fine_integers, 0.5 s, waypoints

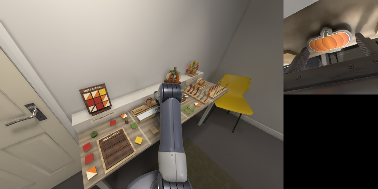R 461 -192 22, -56 -11 -82, 19 -98 0, 108. Base. Camera 26 130 664, 78 -21 -59, -26 -96 0
46071,-19209,2231,29256,2763,-9240,10812,0,0,0

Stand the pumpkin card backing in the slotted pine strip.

45890,-19248,1856,29262,2760,-9225,10812,-10,-14,0
